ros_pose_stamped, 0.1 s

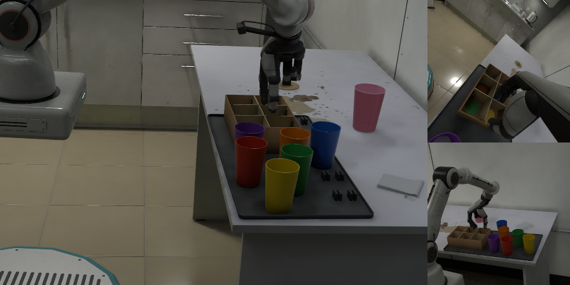R 669 72 135, 4 -9 -99, -1 100 -9, 56, tips 21 29 177, 34 106 178, 9 106 178, -14 57 94, -30 55 85. Camera 452 -1637 739, 4 92 -39, 100 -2 6
pose: {position: {x: 0.6690, y: 0.0718, z: 0.1353}, orientation: {x: -0.005, y: 0.999, z: -0.047, w: 0.019}}
gripper: {position: 0.0556}
thumb: {thumb_x: 0.0214, thumb_y: 0.0290, thumb_z: 0.1766}
index: {index_x: 0.0337, index_y: 0.1059, index_z: 0.1784}
middle: {middle_x: 0.0090, middle_y: 0.1058, middle_z: 0.1783}
ring: {ring_x: -0.0142, ring_y: 0.0571, ring_z: 0.0938}
little: {little_x: -0.0301, little_y: 0.0555, little_z: 0.0847}

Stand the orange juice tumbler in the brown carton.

pose: {position: {x: 0.6794, y: 0.0337, z: 0.1507}, orientation: {x: 0.050, y: 0.995, z: -0.047, w: 0.074}}
gripper: {position: 0.0815}
thumb: {thumb_x: 0.0214, thumb_y: 0.0140, thumb_z: 0.1766}
index: {index_x: 0.0337, index_y: 0.1189, index_z: 0.1784}
middle: {middle_x: 0.0090, middle_y: 0.1188, middle_z: 0.1783}
ring: {ring_x: -0.0143, ring_y: 0.0573, ring_z: 0.0932}
little: {little_x: -0.0295, little_y: 0.0556, little_z: 0.0845}
